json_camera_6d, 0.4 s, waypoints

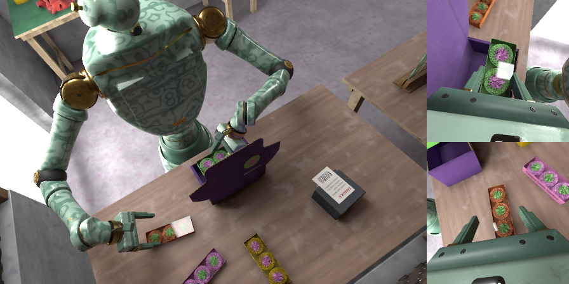R -201 294 857, 71 18 69, 32 79 -53, 88. L 17 57 923, -41 70 58, -49 -71 50, 56. Base. Camera 945, -14 -51 -85
{"right": {"position": [-0.201, 0.294, 0.857], "rotation": [0.635, -0.589, -0.500, 0.315, 0.788, -0.529], "gripper": 0.088}, "left": {"position": [0.017, 0.057, 0.923], "rotation": [-0.765, 0.081, -0.639, -0.495, -0.709, 0.502], "gripper": 0.056}, "base": [0.000, 0.000, 0.000]}

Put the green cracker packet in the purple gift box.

{"right": {"position": [-0.201, 0.294, 0.857], "rotation": [0.636, -0.587, -0.500, 0.314, 0.789, -0.527], "gripper": 0.088}, "left": {"position": [0.032, 0.098, 0.958], "rotation": [-0.769, 0.070, -0.635, -0.486, -0.710, 0.510], "gripper": 0.053}, "base": [0.000, 0.000, 0.000]}
